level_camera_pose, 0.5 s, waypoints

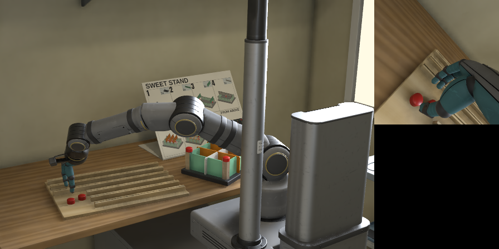R -353 681 1529, 0 100 1, -43 -1 90, 40, tips 13 14 105, 18 66 106, 4 66 106. Base. Camera 1597, 0 30 95, 100 0 0
R412670632500600501457499590040t500500500i500500500m500500500 B500500500

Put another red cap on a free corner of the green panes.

R411676631500600500458500591040i500499500m500499500
